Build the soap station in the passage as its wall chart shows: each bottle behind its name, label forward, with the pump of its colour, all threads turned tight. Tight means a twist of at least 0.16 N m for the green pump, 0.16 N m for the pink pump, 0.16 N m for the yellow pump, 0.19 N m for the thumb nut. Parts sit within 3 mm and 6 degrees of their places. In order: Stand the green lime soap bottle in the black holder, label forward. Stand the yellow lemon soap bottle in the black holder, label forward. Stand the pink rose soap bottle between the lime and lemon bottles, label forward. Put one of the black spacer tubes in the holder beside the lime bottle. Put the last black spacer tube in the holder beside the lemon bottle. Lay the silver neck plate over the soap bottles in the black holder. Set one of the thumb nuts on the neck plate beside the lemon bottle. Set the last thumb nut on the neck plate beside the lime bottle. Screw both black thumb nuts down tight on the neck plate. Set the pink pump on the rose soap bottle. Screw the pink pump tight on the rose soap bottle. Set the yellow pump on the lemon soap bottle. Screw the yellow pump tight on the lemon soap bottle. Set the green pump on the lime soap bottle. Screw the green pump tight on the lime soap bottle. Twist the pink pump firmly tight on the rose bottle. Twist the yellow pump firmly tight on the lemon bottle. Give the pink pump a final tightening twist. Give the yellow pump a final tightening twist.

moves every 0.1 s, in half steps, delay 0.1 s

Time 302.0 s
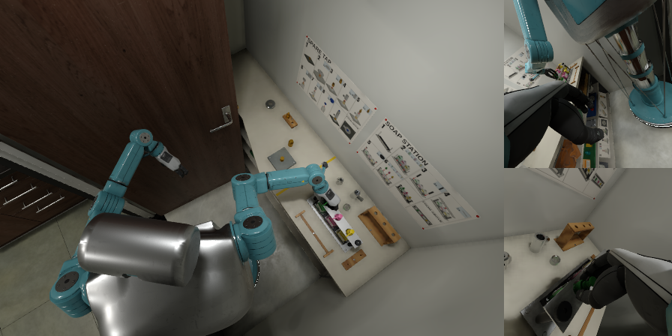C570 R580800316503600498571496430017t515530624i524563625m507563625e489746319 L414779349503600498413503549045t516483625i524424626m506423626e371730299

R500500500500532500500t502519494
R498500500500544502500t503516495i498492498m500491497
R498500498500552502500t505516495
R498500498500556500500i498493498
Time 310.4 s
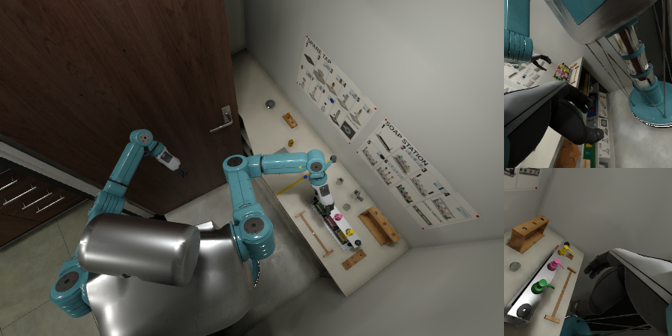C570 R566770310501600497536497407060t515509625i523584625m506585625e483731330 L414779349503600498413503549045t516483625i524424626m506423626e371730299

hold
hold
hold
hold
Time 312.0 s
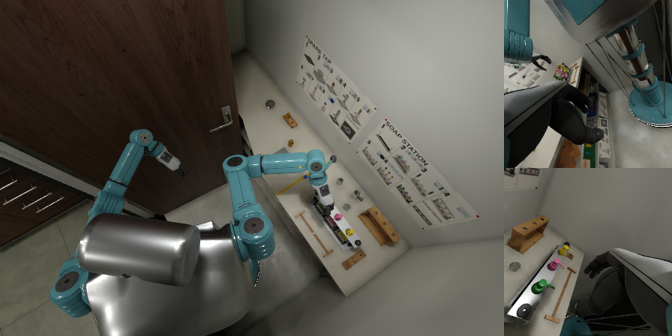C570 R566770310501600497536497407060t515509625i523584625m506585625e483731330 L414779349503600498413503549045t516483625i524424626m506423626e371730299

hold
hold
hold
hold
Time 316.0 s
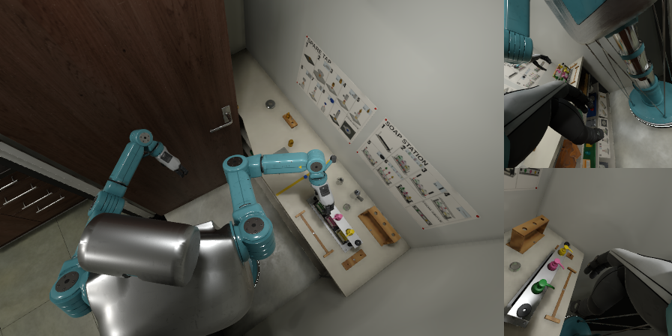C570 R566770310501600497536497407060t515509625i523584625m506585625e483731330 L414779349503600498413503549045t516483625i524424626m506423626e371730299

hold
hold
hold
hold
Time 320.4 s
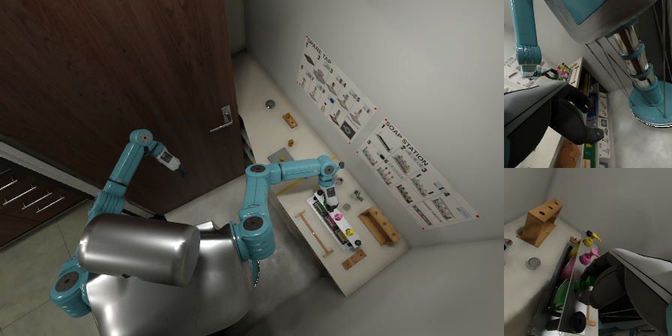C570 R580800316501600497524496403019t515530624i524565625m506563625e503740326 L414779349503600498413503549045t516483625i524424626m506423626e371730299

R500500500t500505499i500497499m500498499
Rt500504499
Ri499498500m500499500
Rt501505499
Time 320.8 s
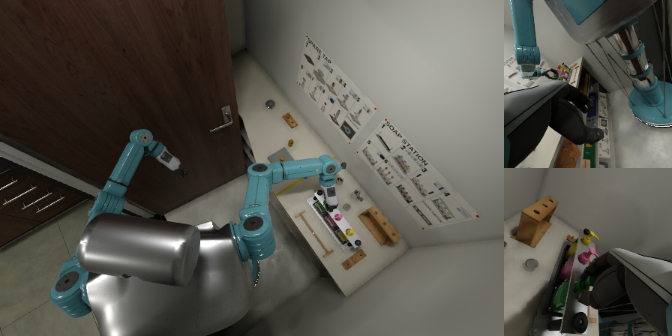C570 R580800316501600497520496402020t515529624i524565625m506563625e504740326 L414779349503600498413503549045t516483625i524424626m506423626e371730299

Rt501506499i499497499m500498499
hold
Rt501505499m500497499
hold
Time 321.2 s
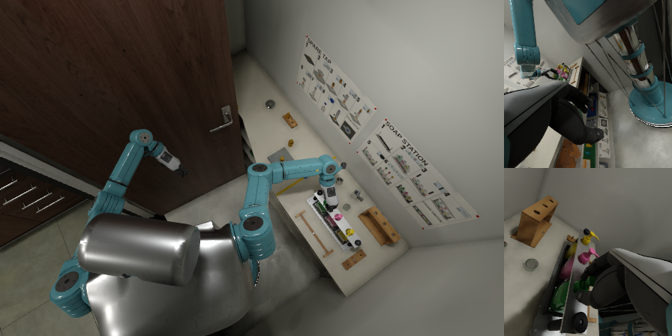C570 R580800316501600497520496402020t515529624i524565625m507564625e504740326 L414779349503600498413503549045t516483625i524424626m506423626e371730299

Rt501503500i500498500m500499500
R500498500t500501500i500499500m500500499
Rt500499500i500501500m500501500
Rt500499500i500502500m500502500
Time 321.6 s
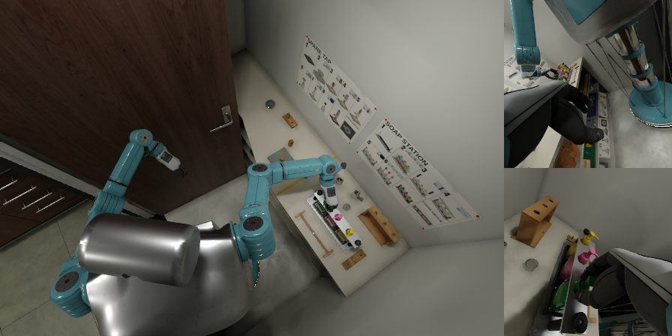C570 R580800316501600497520496402021t515528624i524565625m507564625e504740326 L414779349503600498413503549045t516483625i524424626m506423626e371730299

R500486500t500498500i500503500m500502500
R500462500t500497500i500503500m500503500e494482515
R502442498t500497500m500503500
R503434495t500497500i500502500m500504500
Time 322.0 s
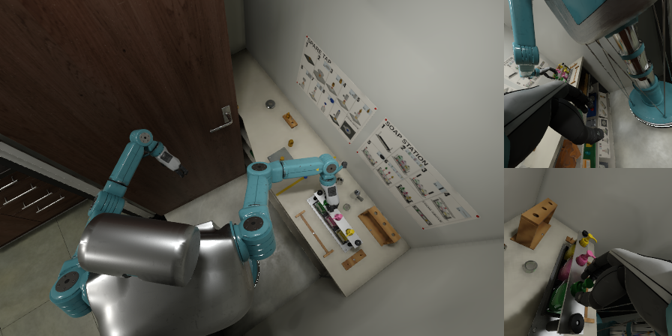C570 R580794316501600497520497402027t515526624i524569625m507567625e503737328 L414779349503600498413503549045t516483625i524424626m506423626e371730299

R513440480500498500500
R529460453500494500500
R541484435500490500500t500499500
R544504433500490500500
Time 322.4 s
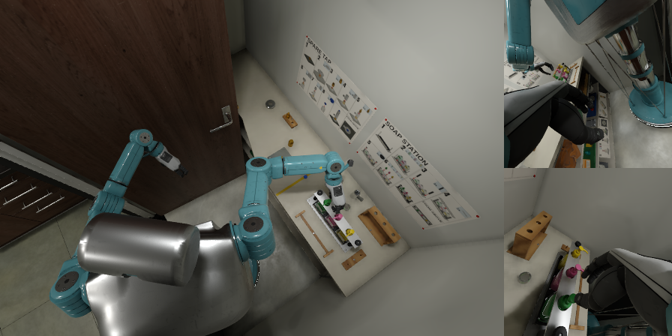C570 R585784309501600497523497403031t515524624i524570625m507570625e505736329 L413779349503600498413503549045t516483625i524424626m506423626e371730299

R536524446498492500500
R520550469
R506568489500498500500
R502568498
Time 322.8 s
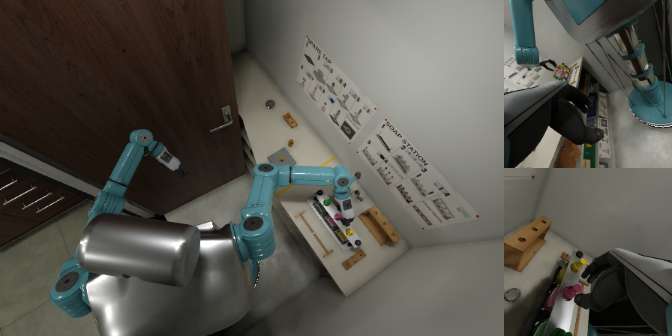C570 R591789300501600496528496404032t515523624i524570625m507570625e509740325 L414779349503600498413503549045t516483625i524424626m506423626e371730299

R500552500
R500526500
hold
hold
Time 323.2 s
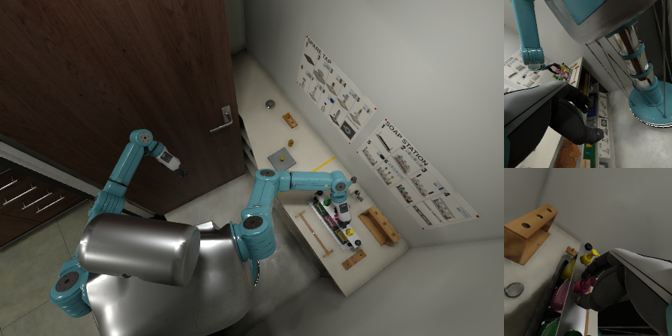C570 R591800299501600497528497404032t515523624i524570625m507570625e510743322 L414779349503600498413503549045t516483625i524424626m506423626e371730299

hold
hold
hold
hold
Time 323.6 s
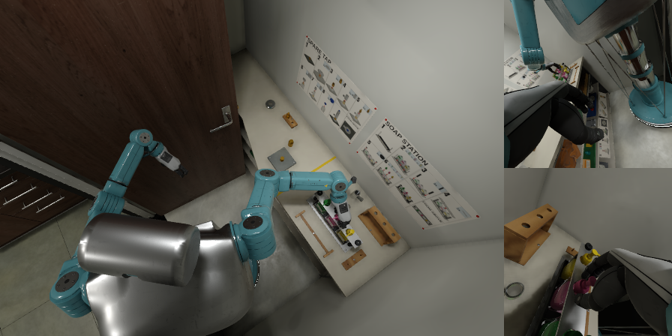C570 R591800299501600497528497404032t515523624i524570625m507570625e510743322 L414779349503600498413503549045t516483625i524424626m506423626e371730299

hold
hold
hold
hold
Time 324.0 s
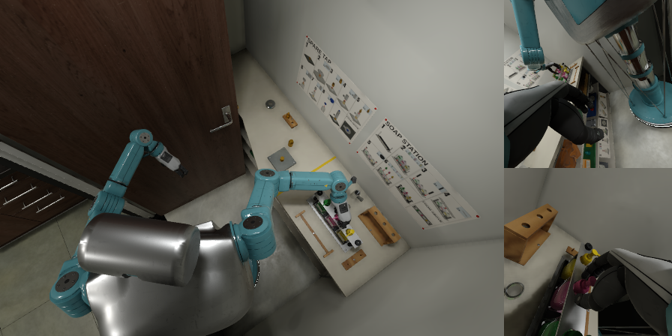C570 R591800299501600497528497404032t515523624i524570625m507570625e510743322 L414779349503600498413503549045t516483625i524424626m506423626e371730299

hold
hold
hold
hold
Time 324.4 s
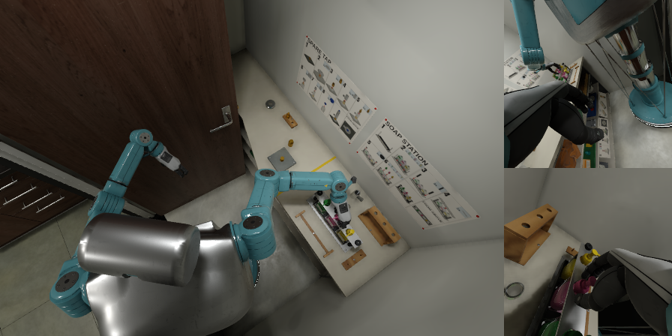C570 R591800299501600497528497404032t515523624i524570625m507570625e510743322 L414779349503600498413503549045t516483625i524424626m506423626e371730299

hold
hold
hold
hold
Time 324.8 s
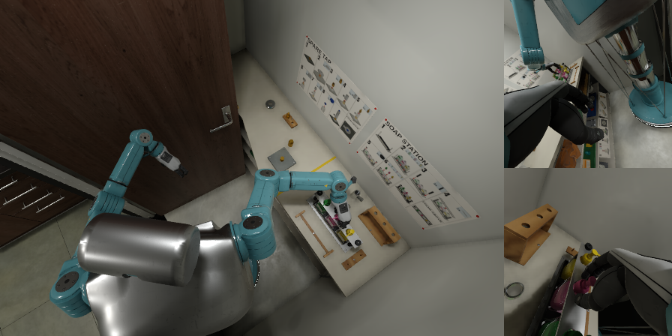C570 R591800299501600497528497404032t515523624i524570625m507570625e510743322 L414779349503600498413503549045t516483625i524424626m506423626e371730299

hold
hold
hold
hold
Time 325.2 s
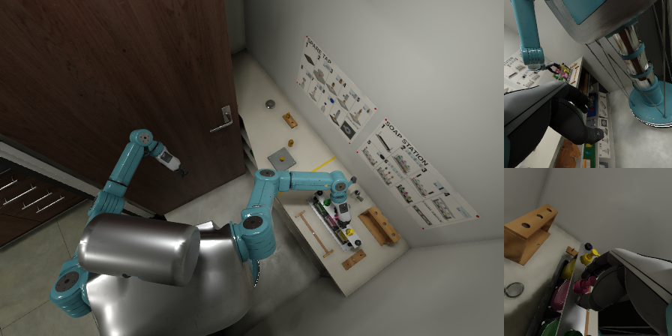C570 R591800299501600497528497404032t515523624i524570625m507570625e510743322 L414779349503600498413503549045t516483625i524424626m506423626e371730299

hold
hold
hold
hold
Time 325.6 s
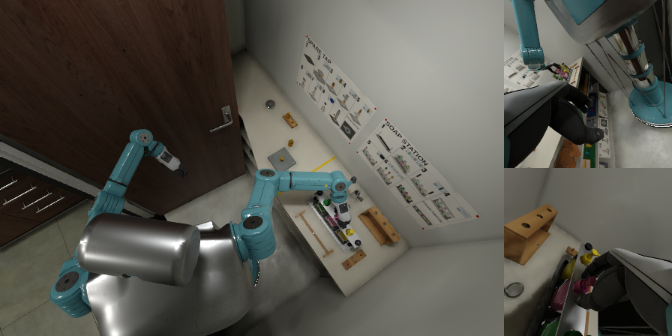C570 R591800299501600497528497404032t515523624i524570625m507570625e510743322 L414779349503600498413503549045t516483625i524424626m506423626e371730299

hold
hold
hold
hold
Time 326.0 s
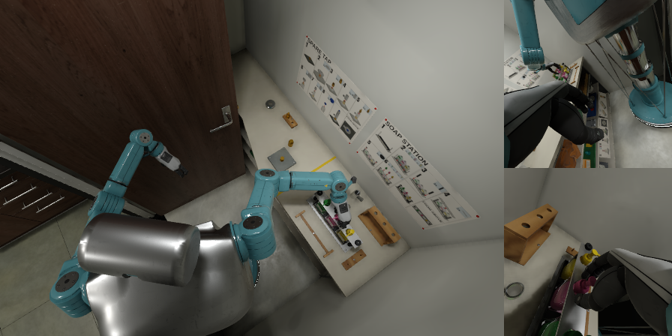C570 R591800299501600497528497404032t515523624i524570625m507570625e510743322 L414779349503600498413503549045t516483625i524424626m506423626e371730299

hold
hold
hold
hold
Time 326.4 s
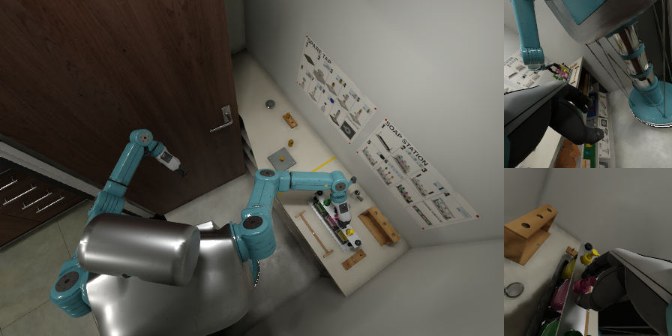C570 R591800299501600497528497404032t515523624i524570625m507570625e510743322 L414779349503600498413503549045t516483625i524424626m506423626e371730299

hold
hold
hold
hold
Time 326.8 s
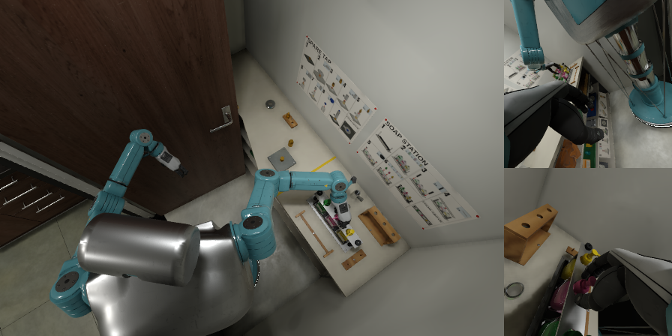C570 R591800299501600497528497404032t515523624i524570625m507570625e510743322 L414779349503600498413503549045t516483625i524424626m506423626e371730299

hold
hold
R498500500t500505500i500495500m500496500
hold
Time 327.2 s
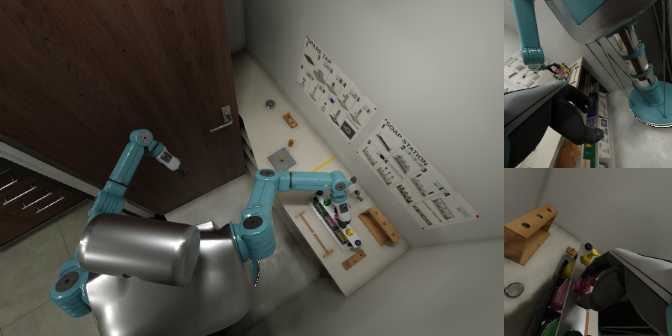C570 R591800299501600497528497404032t515523624i524570625m507570625e510743322 L414779349503600498413503549045t516483625i524424626m506423626e371730299

Rm500496500
R500498500500498500500m500499500
R500498500500488500500t501508498i499496499m500498499
R500500500500478500500t501512496i499494498m499496498
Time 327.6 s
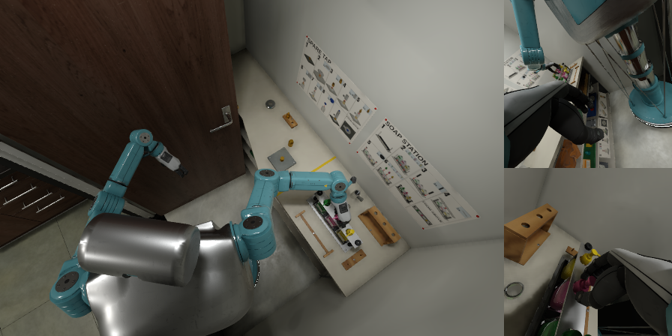C570 R591800299501600497529497404023t515528624i524566625m507566625e510743322 L414779349503600498413503549045t516483625i524424626m506423626e371730299

R498500500500472500500t501510497
R500500500500474498500i499493498m500496499
R500498500500484498500t501507499i499494499m500497500e486502500
R500498500500494500500
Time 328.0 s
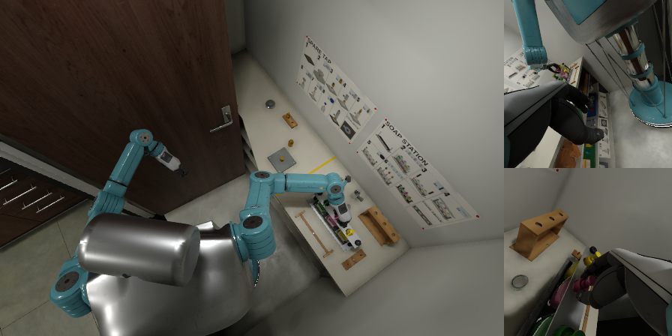C570 R591800299502600497547496412020t515530623i524566625m506565624e504745320 L414779349503600498413503549045t516483625i524424626m506423626e371730299

Rt500508498
Rt500507498
Rt500506499i500496499m500499500
Rt501505499
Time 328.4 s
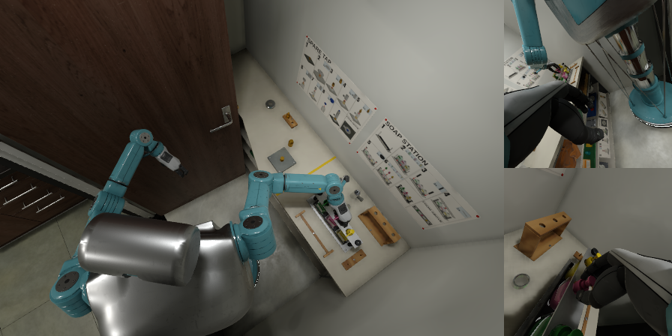C570 R591800299502600497548496412020t515530624i524565625m506564625e504745321 L414779349503600498413503549045t516483625i524424626m506423626e371730299

Rt501504499
Rt501503500i499497500
Rm500499500
hold
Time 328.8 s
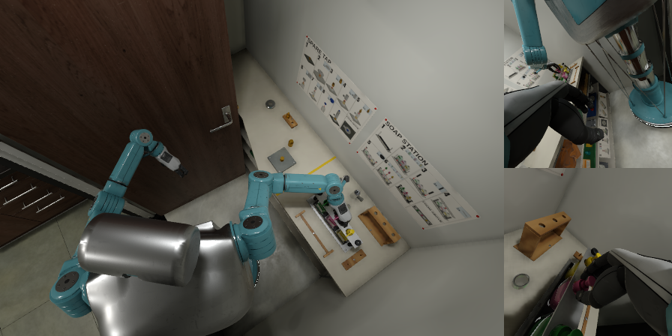C570 R591800299502600497548496412021t515529624i524565626m506565625e504745321 L414779349503600498413503549045t516483625i524424626m506423626e371730299

Rt500503499
Rt500502499i500498499m501500500
Rt500501499
hold
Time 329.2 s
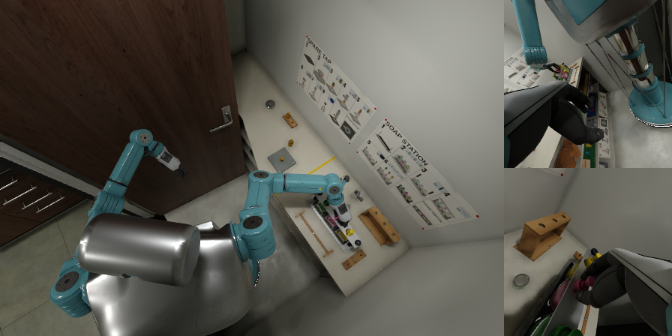C570 R591799299502600497548496412021t515529624i524566626m506565625e504745321 L414779349503600498413503549045t516483625i524424626m506423626e371730299

hold
Rt500503500m499500500
Rt501504499m499499499
hold
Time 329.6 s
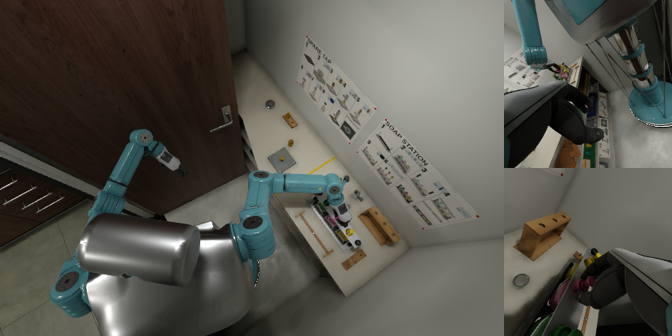C570 R591800299502600497548496412022t515529624i524565626m506565625e504745321 L414779349503600498413503549045t516483625i524424626m506423626e371730299

Ri500497499
Rm500499500
Rt500505499
Ri499496499m500498500
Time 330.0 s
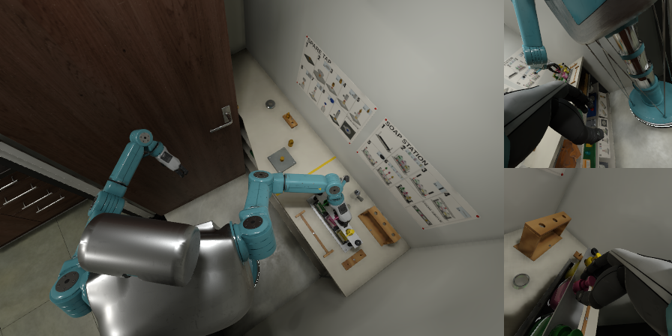C570 R591800299502600497548496412021t515529624i524565625m506565625e504745321 L414779349503600498413503549045t516483625i524424626m506423626e371730299

hold
hold
hold
hold
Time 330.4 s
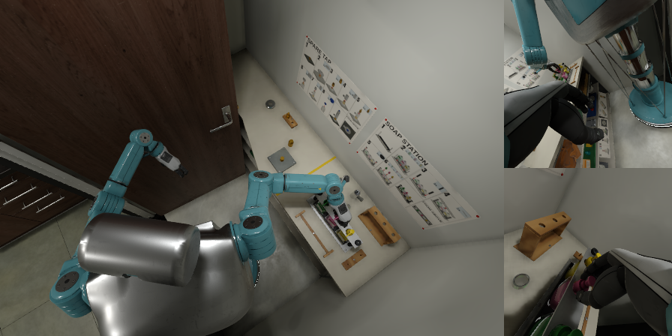C570 R591800299502600497548496412020t515529624i524565625m506564625e504745321 L414779349503600498413503549045t516483625i524424626m506423626e371730299

Rt501504500m500499500
Ri500497500
hold
Rt500503499m500500499
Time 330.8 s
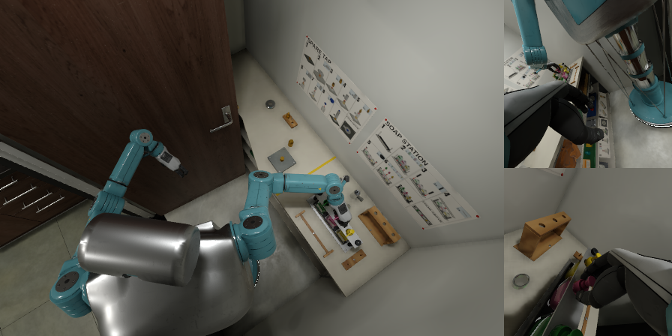C570 R591800299502600497548496412021t515529624i524565626m506564625e504745321 L414779349503600498413503549045t516483625i524424626m506423626e371730299

hold
Rt500502499
Ri499498499
Rm500500501
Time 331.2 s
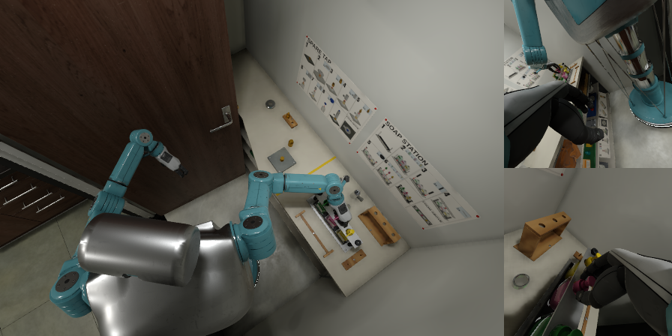C570 R591800299502600497548496412021t515529624i524565626m506565624e504745321 L414779349503600498413503549045t516483625i524424626m506423626e371730299

Rt501502500
Rt501504499i500497499m500499500
hold
hold
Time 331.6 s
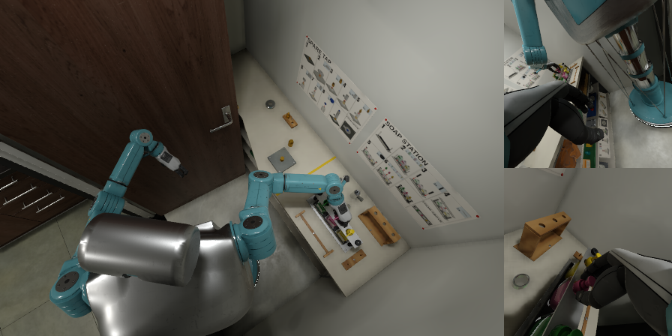C570 R591800299502600497548496412021t515529624i524566625m506565625e504745321 L414779349503600498413503549045t516483625i524424626m506423626e371730299

hold
hold
hold
hold
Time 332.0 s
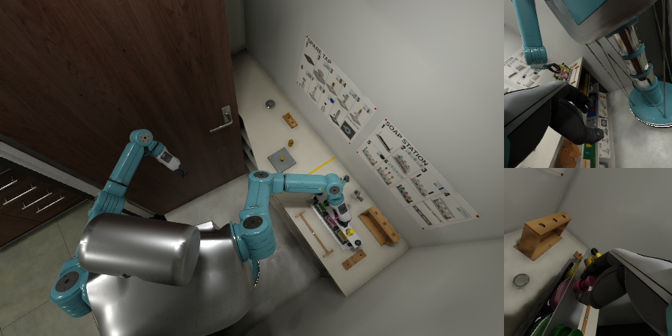C570 R591800299502600497548496412021t515529624i524565625m506565625e504745321 L414779349503600498413503549045t516483625i524424626m506423626e371730299

hold
hold
hold
hold
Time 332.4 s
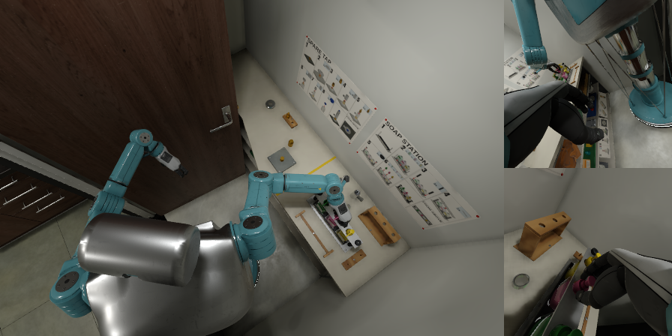C570 R591800299502600497548496412021t515529624i524565625m506565625e504745321 L414779349503600498413503549045t516483625i524424626m506423626e371730299

Rt500502500i500498500
R500498500t500501500i500499500
Rt500499500i500501500m500501500
R500494500t500498500i500502500m500502500
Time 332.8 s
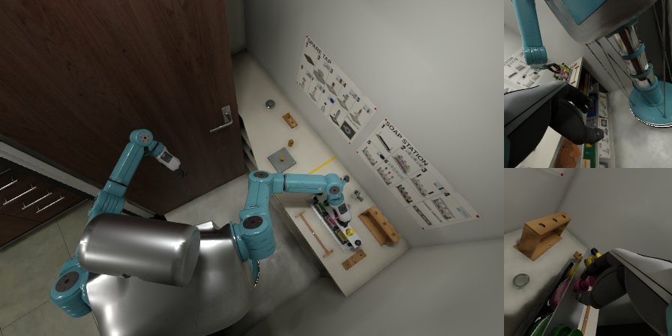C570 R591799299502600497548496412022t515529624i525566626m506565625e504745321 L414779349503600498413503549045t516483625i524424626m506423626e371730299

R500472500t500498500i500503500m500503500
R500450500t500497500i500503500m500503500
R504436497500502500500t500496500i500503500m500504500
R508434489500506500500i499502500
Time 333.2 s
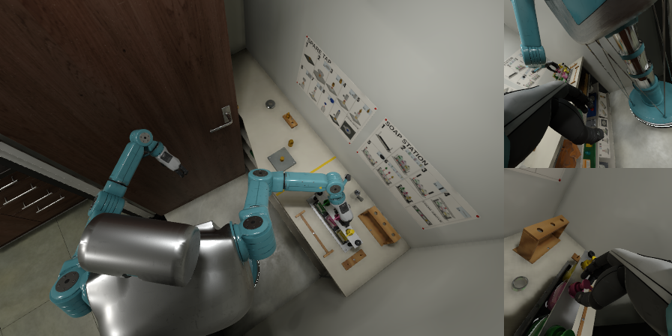C570 R591794299502600497548496412027t515526624i525569626m506568625e504743322 L414779349503600498413503549045t516483625i524424626m506423626e371730299

R523452464500514500500
R537474440500522500500
R544496431500524500500
R541514437500522500500
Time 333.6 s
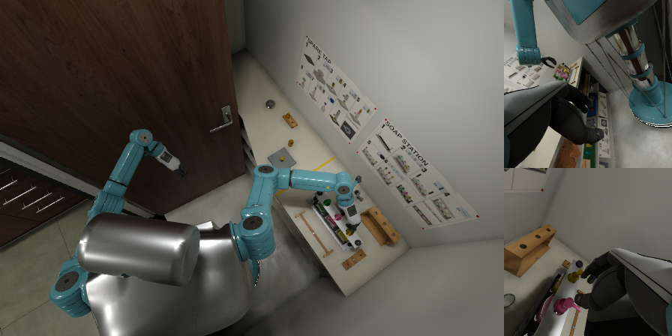C570 R595783292502600497539497408032t515523624i524571626m506570625e511740324 L413779349503600498413503549045t516483625i524424626m506423626e371730299

R526540460500514500500
R512562484500506500500
R501570496
R500562500
